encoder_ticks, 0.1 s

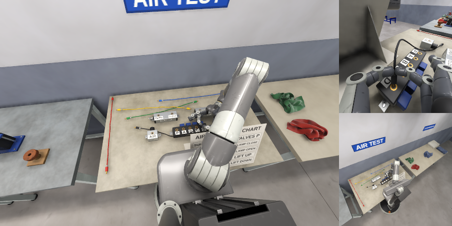R joints 39 61 2 93 -23 113 -119, 352 -137 90, -55 75 -37, 80 60 0, 1, tips 0 -16 158, 30 94 177, 0 9 161, -30 94 177. Torso joints 843. Base. Camera 9 145 849, 54 -9 -84, -16 -99 0
2489,2744,2065,3111,1782,3335,690,1,0,-16,158,30,94,177,0,9,161,-30,94,177,843,0,0,2048

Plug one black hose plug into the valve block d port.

2490,2748,2065,3103,1778,3341,688,0,0,-9,155,30,94,177,0,-2,155,-30,94,177,843,0,0,2048
